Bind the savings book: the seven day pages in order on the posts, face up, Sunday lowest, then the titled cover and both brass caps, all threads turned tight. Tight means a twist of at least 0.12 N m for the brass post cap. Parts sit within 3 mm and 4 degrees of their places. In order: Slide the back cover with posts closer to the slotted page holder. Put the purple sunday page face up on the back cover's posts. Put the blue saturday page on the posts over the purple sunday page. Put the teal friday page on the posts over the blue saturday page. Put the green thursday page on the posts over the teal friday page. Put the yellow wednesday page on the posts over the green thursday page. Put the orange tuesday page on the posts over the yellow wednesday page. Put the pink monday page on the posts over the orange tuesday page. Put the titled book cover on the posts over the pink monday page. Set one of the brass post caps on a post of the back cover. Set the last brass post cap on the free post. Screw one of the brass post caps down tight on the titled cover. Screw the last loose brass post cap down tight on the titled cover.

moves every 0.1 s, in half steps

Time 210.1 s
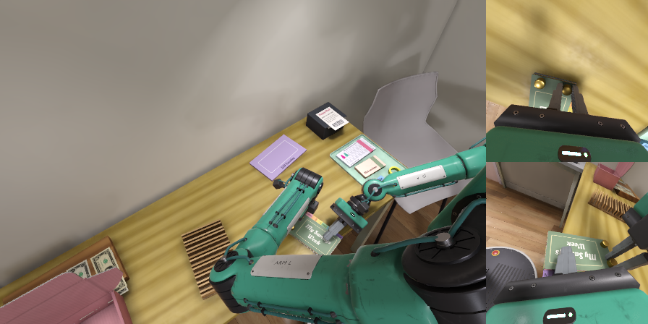C552 R554740352430549448429457555000e678678387 L535741373500600501558499581018e490659296

L505506490498608502500
L505506490498608502500
L505506490498608500500
L505506490498598500500
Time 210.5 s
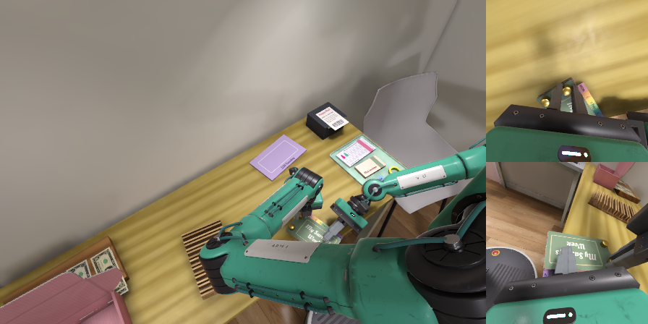C552 R554740351430549448429457555000e678678387 L535741373500600501600500504018e485651303

L503506490498558502500
hold
L503506490498502500500
hold
hold
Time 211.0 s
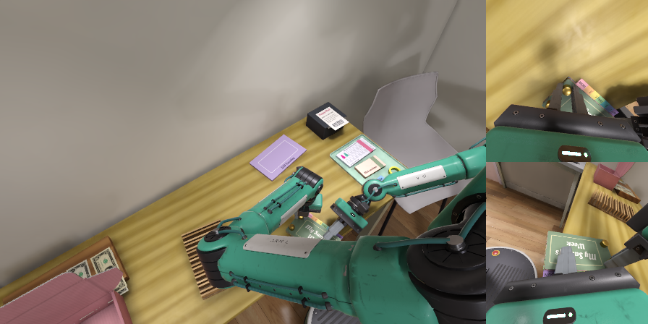C552 R554740351430549448429457555000e678678387 L535741373500600501599500487018e484648305

L500498498500500500500
hold
hold
hold
L500498498500500500500
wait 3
